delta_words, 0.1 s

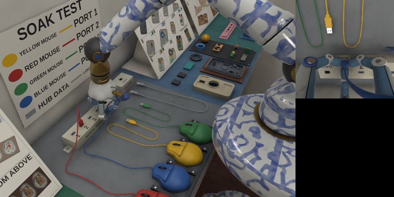R -149 635 673, -2 100 3, -87 0 -50, 14, tips 0 -16 133, 13 9 132, -11 6 131. Base. Camera 675, 0 65 76, 100 0 0

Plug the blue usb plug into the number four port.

R left 2 away 1 close 4t500502499i497497498m500500500 B500500500
